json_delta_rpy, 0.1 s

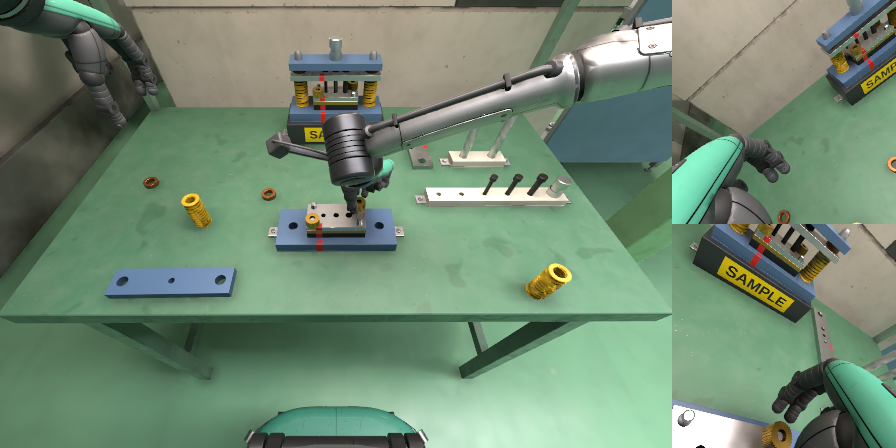R 502 -39 75, 2 -4 -100, 95 -31 3, 30, tips 16 24 124, 23 70 126, 6 69 125, -10 42 59, -22 40 54. L 517 287 260, -1 0 -100, -100 0 1, 71, tips 15 -4 124, 24 -89 125, 6 -89 125, -10 -40 66, -21 -39 59. Base. Head 0 44. Camera 138 0 462, 62 0 -79, 0 -100 0

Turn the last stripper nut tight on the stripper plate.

{"right": {"rotation": {"roll": -0.3, "pitch": 0.3, "yaw": 12.3}, "grip": 0.33, "ring": {"ring_x": 0.0, "ring_y": -0.8, "ring_z": 2.1}, "little": {"little_x": -0.7, "little_y": -0.4, "little_z": 2.2}}}
